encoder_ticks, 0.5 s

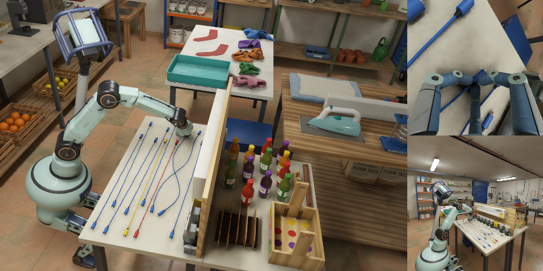R joints -20 17 89 33 46 -17, 534 302 6, 14 54 -83, 94 18 28, 10, tips 0 -13 132, 13 7 131, -10 6 132. Torso joints 30. Base. Camera 792 -1214 1165, -9 79 -60, 98 17 8
1822,2243,3066,2429,2566,1851,10,0,-13,132,13,7,131,-10,6,132,30,0,0,2048

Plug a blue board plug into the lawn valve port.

1819,2230,3048,2412,2590,1875,0,0,-10,131,9,5,130,-7,4,130,30,0,0,2048
